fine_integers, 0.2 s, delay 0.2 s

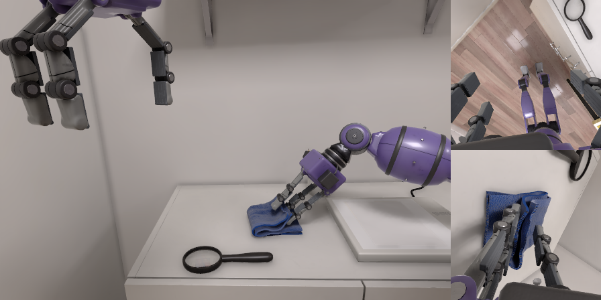R 519 -454 55, 60 39 -70, 59 38 71, 28. L 549 -5 375, 0 0 -100, 0 -100 0, 128. Camera 286 210 423, 50 -82 -28, -86 -51 -5
51913,-45410,5518,12405,22886,9528,2816,54876,-535,37500,31407,29,-8,12800

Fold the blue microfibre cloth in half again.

49504,-46999,7765,12825,23663,8349,2815,54852,-539,37512,31402,27,-4,12800
